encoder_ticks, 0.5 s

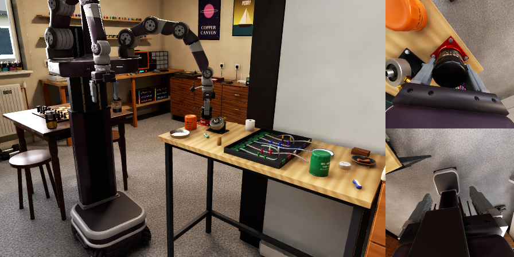R joints -18 18 35 115 0 12 18, 336 -98 217, 0 0 -100, 0 -100 0, 94. L joints 40 64 23 67 0 27 7, 411 484 76, 0 0 -100, -74 68 0, 69. Torso joints 897. Base. Camera 1581 -633 486, -72 62 -31, 65 76 1
1841,2257,2443,3356,2047,2184,2257,94,2506,2771,2309,2805,2051,2355,2125,69,897,0,0,2048

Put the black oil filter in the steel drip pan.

1840,2256,2444,3358,2046,2182,2257,94,2509,2762,2314,2809,2055,2354,2857,59,898,0,0,2048
